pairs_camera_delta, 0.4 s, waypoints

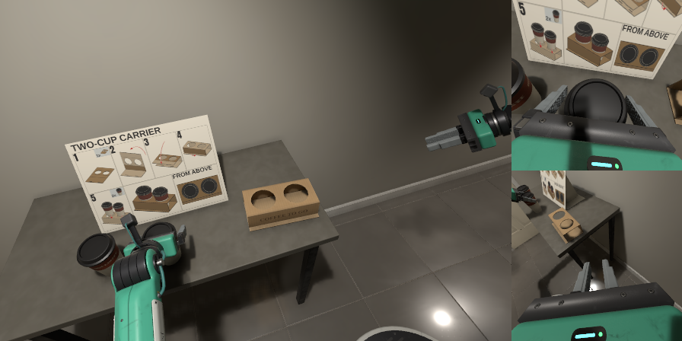R 496 -77 693, -71 28 65, 33 -68 66, 22. L -263 180 686, -15 -8 98, 97 -23 13, 110. Base. Camera 689, -6 -70 -71

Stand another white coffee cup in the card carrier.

R: position x=+0 y=+0 z=+0 | L: position x=+0 y=+0 z=+1 rotation rx=+0.0 ry=-0.1 rz=+0.0 grip=-8 | base forward=+0 left=+0 turn_left=+0.0
